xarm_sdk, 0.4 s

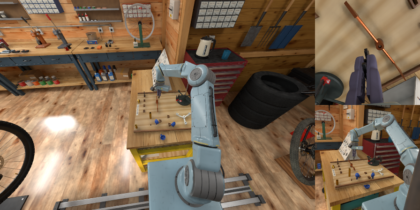R 647 92 140, -17 10 -98, 51 86 0, 4. Base. Camera 19 176 709, 67 -8 -74, -11 -99 0
arm.set_servo_cartesian([647.2, 92.5, 139.8, 179.9, -11.7, 149.5])
arm.set_gripper_position(42)
base.move(0.0, 0.0, 0.0)

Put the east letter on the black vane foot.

arm.set_servo_cartesian([669.4, 48.1, 144.3, 179.7, -11.4, 119.2])
arm.set_gripper_position(0)
